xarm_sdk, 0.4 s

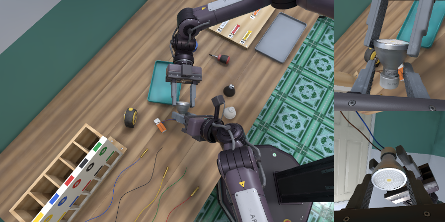R 490 -226 214, 5 99 -15, -97 1 -23, 49. L 497 -192 190, 58 -56 -59, -79 -22 -57, 41. Camera 527 72 898, 2 -37 -93, -100 2 -3
right.set_servo_cartesian([490.1, -225.7, 213.8, -123.5, 73.7, -35.4])
right.set_gripper_position(375)
left.set_servo_cartesian([496.8, -192.4, 190.2, -136.1, -34.5, -103.2])
left.set_gripper_position(320)

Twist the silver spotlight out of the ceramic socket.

right.set_servo_cartesian([486.0, -221.6, 216.6, -135.1, 67.5, -51.3])
right.set_gripper_position(300)
left.set_servo_cartesian([496.2, -192.7, 190.4, -136.1, -34.5, -103.2])
